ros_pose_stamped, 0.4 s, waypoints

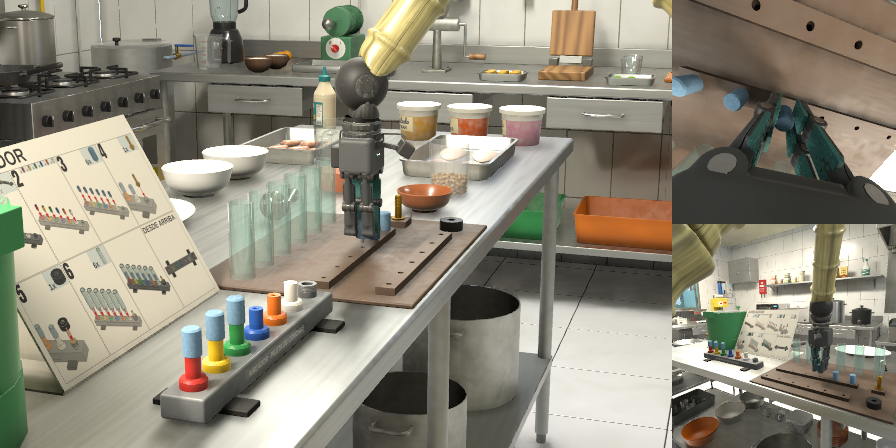R 639 -471 941, 0 1 -100, 39 92 0, 18. Base. Camera 803 1325 1388, -6 -97 -24, -100 7 -1
pose: {position: {x: 0.6388, y: -0.4713, z: 0.9410}, orientation: {x: -0.201, y: -0.980, z: -0.003, w: 0.003}}
gripper: {position: 0.0180}
base: {forward: 0.0000, left: 0.0000, turn_left: 0.000}

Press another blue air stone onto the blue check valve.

pose: {position: {x: 0.6536, y: -0.4322, z: 1.0096}, orientation: {x: -0.201, y: -0.979, z: -0.003, w: 0.004}}
gripper: {position: 0.0012}
base: {forward: 0.0001, left: 0.0000, turn_left: 0.000}
